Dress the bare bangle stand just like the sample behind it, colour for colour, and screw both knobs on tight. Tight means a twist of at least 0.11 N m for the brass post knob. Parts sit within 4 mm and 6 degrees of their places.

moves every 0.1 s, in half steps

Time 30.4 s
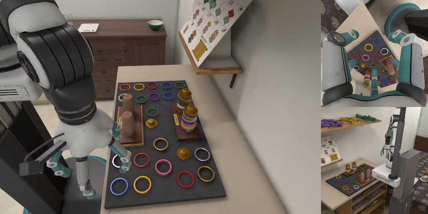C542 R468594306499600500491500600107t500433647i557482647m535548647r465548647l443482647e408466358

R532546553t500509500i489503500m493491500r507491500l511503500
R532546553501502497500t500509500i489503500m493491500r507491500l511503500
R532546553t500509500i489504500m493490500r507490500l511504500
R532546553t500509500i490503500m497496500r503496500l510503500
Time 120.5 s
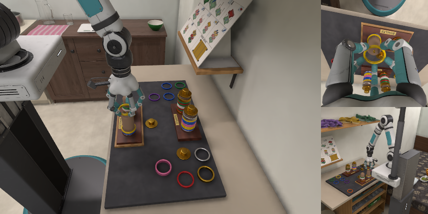C542 R472617377500600500563500578055t500465646i534489646m521529646r479529646l466489646e420467379

R498504497
hold
hold
R499498498
R499500498
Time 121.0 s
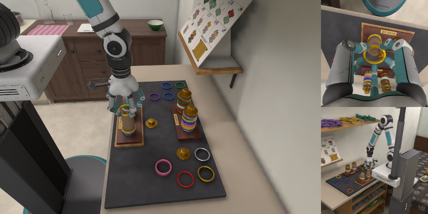C542 R472617376500600500563500578055t500465646i534489646m521529646r479529646l466489646e420467379

R499516498
R499534498
R499548498
R497558499
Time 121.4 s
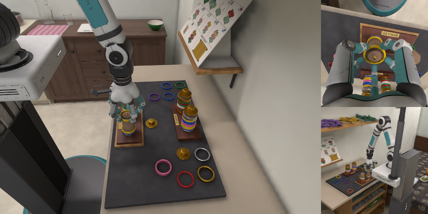C542 R472626376500600500563500578055t500465646i534489646m521529646r479529646l466489646e427470378

R497566499
R497568499t500502500i498501500m498498500l502502500
R499550498t500501500i499500500m499499500r501499500l501501500
R499528498t500499500i501500500m501500500r500501500l499500500
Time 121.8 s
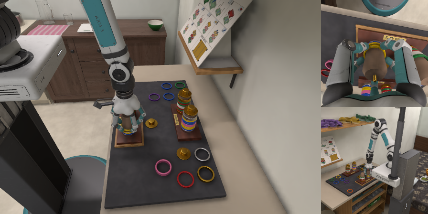C542 R472639376499600500563500578055t500465647i535488647m521529647r479529647l466489647e439479378

R497510499m501501500
Rt500499500i501500500r499501500l499499500
Rt500499500i501500500m501501500r499501500l499499500
Rt500497500i503499500m502503500r498502500l497499500
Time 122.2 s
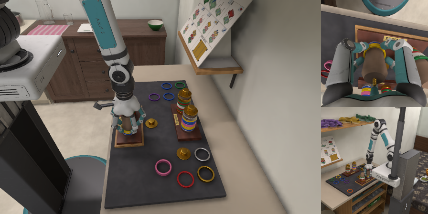C542 R472640376500600500563500578058t500463647i536488647m522530647r478530647l465488647e440480378

Rt500496500r497503500
Rl497499500
R499496498t500498500
R499482498
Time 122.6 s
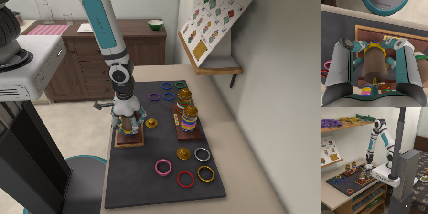C542 R472639376500600500563500578065t500460647i538487647m524533647r476533647l462487647e440480378

R497460499
R497432499
R501414494
R516418477
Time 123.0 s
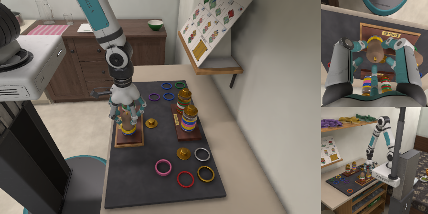C542 R472624375500600500563500578065t500459647i538487647m524533647r476533647l461487647e428471378

R535434458
R553464439
R562494428
R564518427
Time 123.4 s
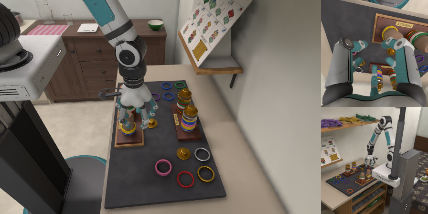C542 R485618362500600500563500578065t500459647i538487647m524533647r476533647l461487647e427471373

R564530429
R560538431
R555546435
R551554440
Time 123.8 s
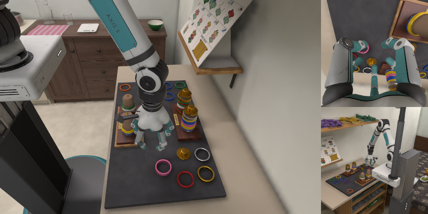C542 R498628347499600501563500578065t500459647i538487647m524533647r476533647l461487647e439481365

R547560445
R540560455
R528556467
R516540480
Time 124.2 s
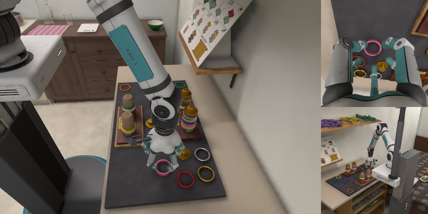C542 R506641338499600500563500578065t500459647i538487647m524533647r476533647l461487647e450494358

R506524491
R501512497
R499506498
hold
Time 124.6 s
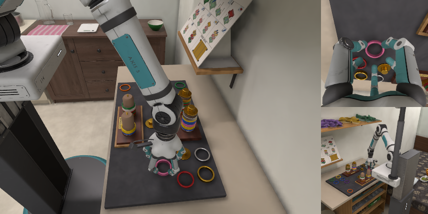C542 R507644337500600500563500578065t500459647i538487647m524533647r476533647l461487647e452497356

R498500501
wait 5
R498498501
hold
R498498501
hold
hold
R498510501
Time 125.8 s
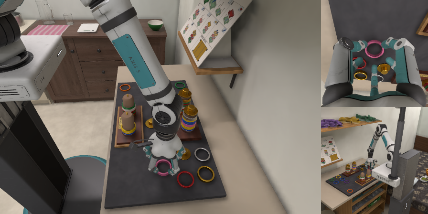C542 R507644337500600500563500578065t500459647i538487647m524533647r476533647l461487647e452497357

R498524501t500502500i498501500m498499500r501499500l502501500
R498528501t500503499i497501499m498497499r502497499l503501499
R499526498t500505498i494502498m496494498r504494498l506502498
R499522498t500501500i499500500m500499500r501500500l500501500
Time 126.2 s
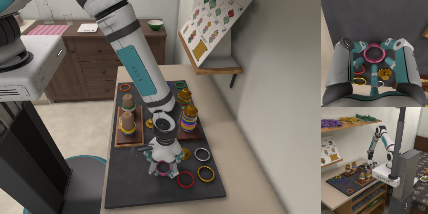C542 R507650337500600500563500578057t500463646i535489645m522529646r478530646l465488645e454502356

R497516499t500503499i496501499m498497499r502497499l503501499
R498508501i497501500m498497500r502498500l503501500
R498502501t500499501i501500501m500501501r499501501l499499501
Ri502499501m501502501
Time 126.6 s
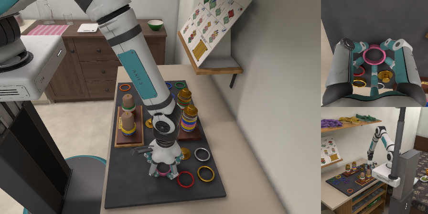C542 R507652338500600500563500578057t500463646i535489646m522530646r478530646l464488646e455503355

Ri500500501m499500500r500500501l500500501
Rt500504499i494502498m496494498r504495498l506502498
Rr504494498
Rt500505498i494502498r504495498l506502498
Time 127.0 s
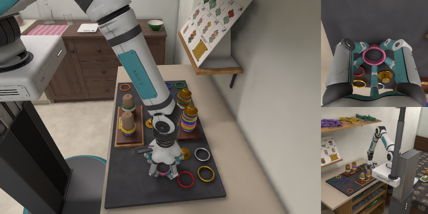C542 R507652338500600500563500578055t500464646i533489646m520528646r479528646l465489646e455504355

hold
Rt500503499
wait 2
R497496499
R497492499
R497484499
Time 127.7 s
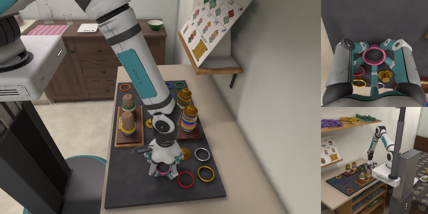C542 R507651337500600500563500578054t500464646i533489646m521528646r480528646l465489646e455503355

R497476502
R487466513
R476458525
R462442540
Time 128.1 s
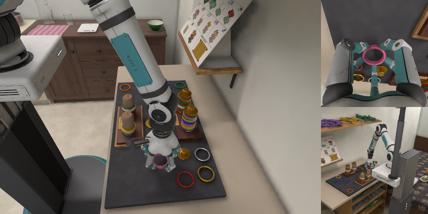C542 R503643341500600500563500578054t500464646i533489646m521528646r480528646l465489646e452497358

R454430550
R448426556
R446430557
R446432560
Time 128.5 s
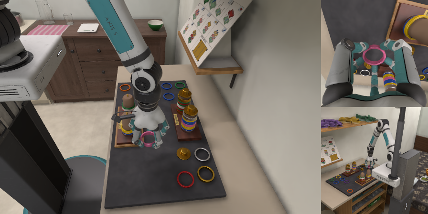C542 R492628354500600500563500578054t500464646i533489646m521528646r480528646l465489646e440481366

R444436561
R439444564
R438454565
R443470562
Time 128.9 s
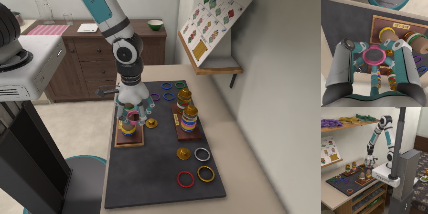C542 R479616368500600499563500578054t500464646i533489646m521528646r480528646l465489646e425470375

R448488556
R463500539
R478504522
R488506510
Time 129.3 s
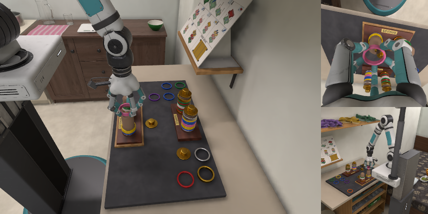C542 R472616376500600500563500578054t500464646i533489646m521528646r480528646l466489646e420467379

R493504504
R497502502
Ri495503499m496495499r502496499
hold
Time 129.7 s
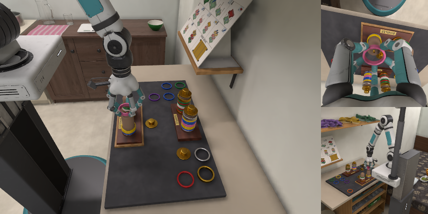C542 R472617377500600500563500578054t500464646i533489646m520528646r479528646l465489646e420467379

hold
hold
R498498497
hold
R498498497
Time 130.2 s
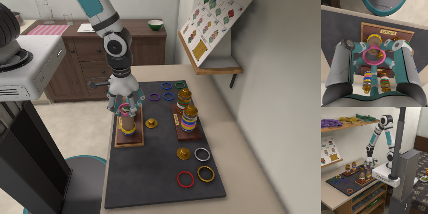C542 R472617377500600500563500578054t500464646i533489646m520528647r479528646l465489646e420467379

hold
hold
hold
R498516501
R498534501
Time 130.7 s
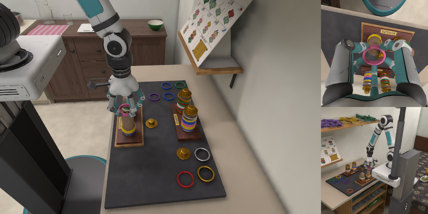C542 R472619377500600500563500578054t500464646i533489646m520528647r479528646l465489646e421467379

R499546498
R499552498i495502498m497494497r504497499
R497558499
R497560499t500502500i496501499m498496498r503497499l504501499
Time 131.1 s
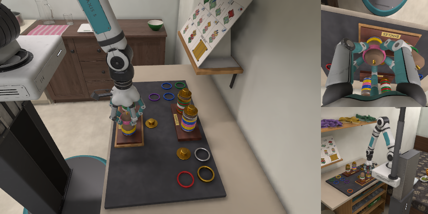C542 R472630377499600500563500578054t500464646i533489646m520528646r480528646l465489646e432474378

R499546498t500501500i499501500m499499500r501499500l501500500
R499526498t500499500i501500500m500501501r499500500l499500500
R496510498r499501500
Ri501500500m500501500l499500500
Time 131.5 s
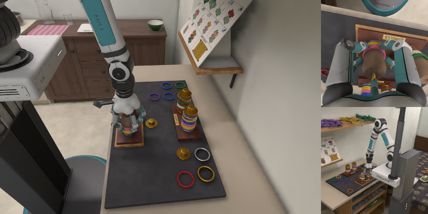C542 R472638377500600500563500578057t500463646i534489647m521530647r479529647l464488646e439479378

R497498499t500499500i501500500m501501500r499501500
Rt500497500i503499500m502502500r498502500l497499500
hold
Ri503499500m502503500r498503500l498499500
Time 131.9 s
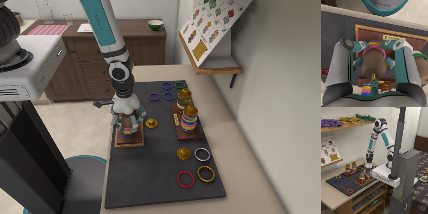C542 R472638377500600500563500578061t500460646i537488647m522531647r477531647l462488646e439479378

R499488498
R499468498
R498440501i501500500
R499414503t500499500
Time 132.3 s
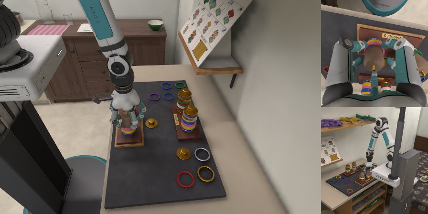C542 R472631377500600500563500578065t500460646i538488647m523533647r476533647l462487646e432474378

R513412520500498500500
R532432548500496500500
R550462572500496500500m501500499
R557490582500494500500
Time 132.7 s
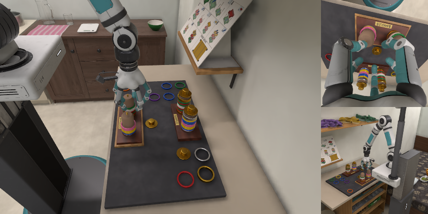C542 R478616387500600499561500579065t500459646i539488647m523533647r476533647l462487646e423468383

R559510586m501500500
R558522584503496501500
R557530582502494499500
R556534581502494499500
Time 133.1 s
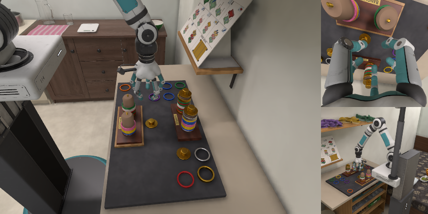C542 R492620406500600499558501582066t500459646i539488647m524533647r476533647l462487646e433475392

R555538579502496499500
R553542577502496499500
R552544576502494499500
R551546574502494499500
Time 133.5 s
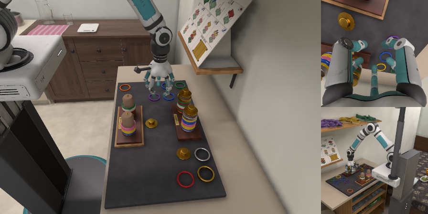C542 R504630424500600499555501584066t500459646i539488647m524533647r476533647l462487646e444487403

R549550571502496499500
R546550566502496499500
R536542551
R521528532
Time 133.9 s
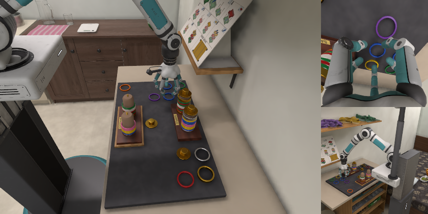C542 R514641438499600499552501585066t500459646i539488647m524533647r476533647l462487646e452502411

R511516517
R506508508
R502504503
hold
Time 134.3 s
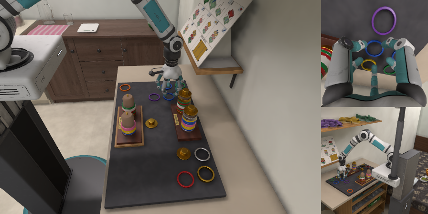C542 R516644441500600500552500585066t500459646i539488647m524533647r476533647l462487646e454505413

hold
hold
R498498497
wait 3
R498512497
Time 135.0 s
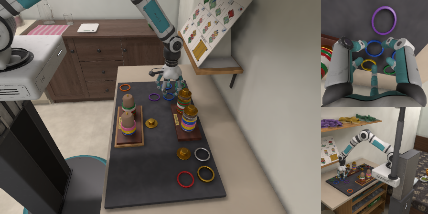C542 R516644441500600500552500585066t500459646i539488647m524533647r476533647l462487646e454505413

R498528497t500501500i498500500m499498500r501499500l501501500
R498530497
R498526497t500502500i496501499m498497499r502497499l503501499
R499520498t500501500i499501500m499499500r501499500l501500500
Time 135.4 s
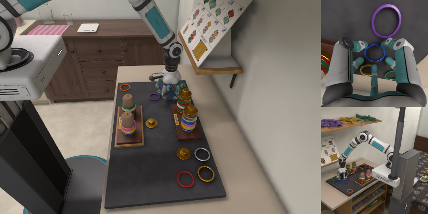C542 R516651441500600500552500585062t500460646i536488646m523531646r477531646l463488646e456510414

R497518499i498501500m498498500r501499500l501500500
Rt500501500i497501500m498497500r502498500l502501500
R499500498t500500501i499500500m499499500r501500500l500500501
Rt500502499i497501499m498498499r502498499l502501499
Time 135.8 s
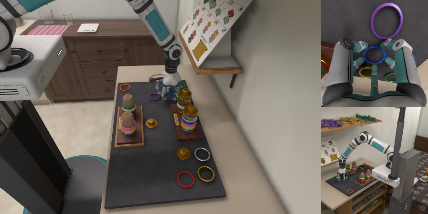C542 R516653441500600500552500585058t500462646i534489646m522530646r479530646l464489646e457511414

R498502497t500502499m498498499r501498499l502501499
Rt500503499m498497499l503501499
R498500497r501498500
Ri498501500
hold
Rm498498500
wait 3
R498498497
R498496497
R498492497
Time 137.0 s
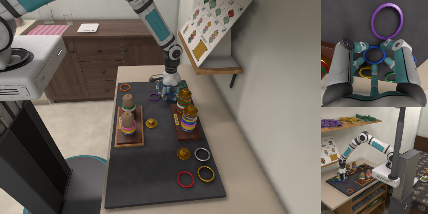C542 R516653441500600500552500585056t500463646i534489646m521529646r479529646l465489646e457511414

R499482498
R498472497i498500499
R491462489
R482452476
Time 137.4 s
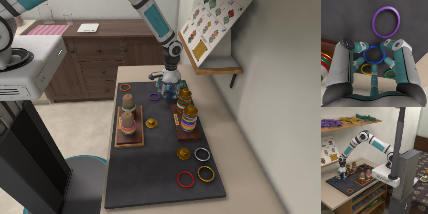C542 R515647440500600500552500585056t500463646i533489646m521529646r479529646l465489646e455507413

R470442455
R456438438
R450442428
R449446426
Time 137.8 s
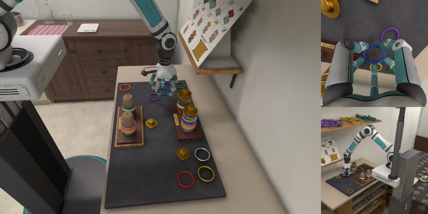C542 R507635428500600500552499585056t500463646i533489646m521529646r479529646l465489646e447492405

R448450424
R445454421498498501500
R444458419
R444460419
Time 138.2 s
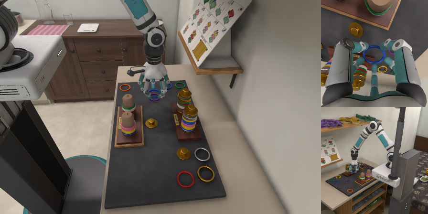C542 R495625411500600500551500586056t500463646i533489646m521529646r479529646l465489646e438479395

R444464419
R443466418
R442470416m499498499
R443476418
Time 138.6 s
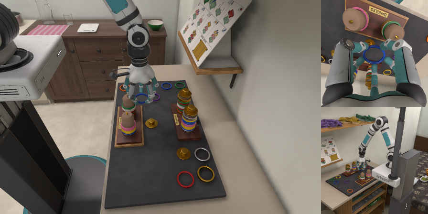C542 R483617393500600500551500586056t500463646i533489646m521529646r479529646l465489646e426470386

R447484423
R454492430
R466502448
R477506469
